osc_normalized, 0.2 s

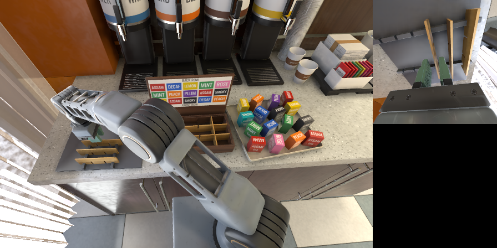R 406 473 79, 0 -1 -100, -100 3 0, 20. Base. Head -4 53. Camera 14 162 645, 60 -4 -80, -7 -100 0

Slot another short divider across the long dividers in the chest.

[-0.001, -0.001, -0.006, 0.005, 0.000, 0.003, 0.58, 0.000, 0.000, 0.000, 0.000, 0.000]
